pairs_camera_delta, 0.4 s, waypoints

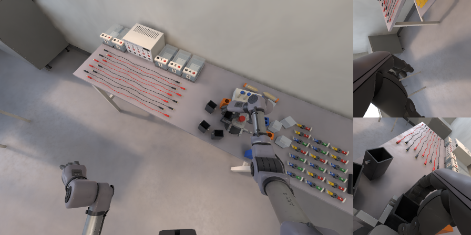R 330 -17 879, 0 37 93, -88 -44 18, 46, tips 16 16 124, 23 77 126, 5 77 126, -12 43 55, -28 40 51. L -449 276 596, -68 57 46, 24 77 -59, 96, tips 15 12 123, 26 -105 124, 5 -106 125, -16 -106 122, -40 -102 103. Base. Camera 917, 0 -36 -93

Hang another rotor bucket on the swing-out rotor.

R: position x=-1 y=+0 z=-1 rotation rx=+0.5 ry=+0.2 rz=+0.4 grip=+9 thumb thumb_x=-1 thumb_y=-4 thumb_z=+0 index index_x=+0 index_y=+4 index_z=+0 middle middle_x=+0 middle_y=+4 middle_z=+0 ring ring_x=+0 ring_y=-3 ring_z=+10 little little_x=+0 little_y=-2 little_z=+6 | L: position x=+0 y=+0 z=+0 rotation rx=+0.1 ry=+0.2 rz=-0.1 | base forward=+0 left=+0 turn_left=+0.0
